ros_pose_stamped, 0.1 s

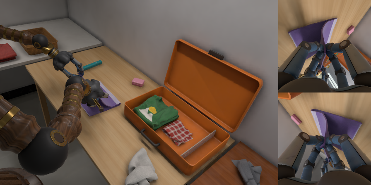R 679 -57 109, 57 40 -71, -65 75 -10, 5, tips 0 -13 175, 10 3 173, -1 11 175, -11 -4 174. L 687 172 109, 55 -44 -71, 70 71 10, 5, tips 0 13 175, 11 -2 174, 1 -12 175, -12 4 174. Base. Camera 242 -866 850, 53 59 -61, 78 -62 8
right_pose: {position: {x: 0.6789, y: -0.0572, z: 0.1087}, orientation: {x: -0.341, y: 0.861, z: 0.087, w: 0.367}}
right_gripper: {position: 0.0052}
right_thumb: {thumb_x: 0.0000, thumb_y: -0.0134, thumb_z: 0.1750}
right_index: {index_x: 0.0101, index_y: 0.0027, index_z: 0.1735}
right_middle: {middle_x: -0.0006, middle_y: 0.0114, middle_z: 0.1745}
right_ring: {ring_x: -0.0109, ring_y: -0.0042, ring_z: 0.1738}
left_pose: {position: {x: 0.6869, y: 0.1723, z: 0.1086}, orientation: {x: 0.370, y: 0.848, z: -0.098, w: 0.366}}
left_gripper: {position: 0.0049}
left_thumb: {thumb_x: 0.0000, thumb_y: 0.0126, thumb_z: 0.1745}
left_index: {index_x: 0.0105, index_y: -0.0015, index_z: 0.1736}
left_middle: {middle_x: 0.0011, middle_y: -0.0119, middle_z: 0.1746}
left_ring: {ring_x: -0.0118, ring_y: 0.0042, ring_z: 0.1738}
base: {forward: 0.0000, left: 0.0000, turn_left: 0.000}

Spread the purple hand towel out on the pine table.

right_pose: {position: {x: 0.6641, y: -0.0580, z: 0.0922}, orientation: {x: -0.337, y: 0.859, z: 0.073, w: 0.377}}
right_gripper: {position: 0.0000}
right_thumb: {thumb_x: 0.0000, thumb_y: 0.0008, thumb_z: 0.1657}
right_index: {index_x: -0.0109, index_y: 0.0000, index_z: 0.1586}
right_middle: {middle_x: 0.0002, middle_y: -0.0115, middle_z: 0.1584}
right_ring: {ring_x: 0.0104, ring_y: 0.0000, ring_z: 0.1582}
left_pose: {position: {x: 0.6737, y: 0.1743, z: 0.0920}, orientation: {x: 0.370, y: 0.845, z: -0.088, w: 0.375}}
left_gripper: {position: 0.0006}
left_thumb: {thumb_x: 0.0000, thumb_y: -0.0007, thumb_z: 0.1655}
left_index: {index_x: -0.0101, index_y: -0.0002, index_z: 0.1587}
left_middle: {middle_x: 0.0000, middle_y: 0.0111, middle_z: 0.1590}
left_ring: {ring_x: 0.0088, ring_y: -0.0002, ring_z: 0.1594}
base: {forward: 0.0001, left: -0.0002, turn_left: 0.000}
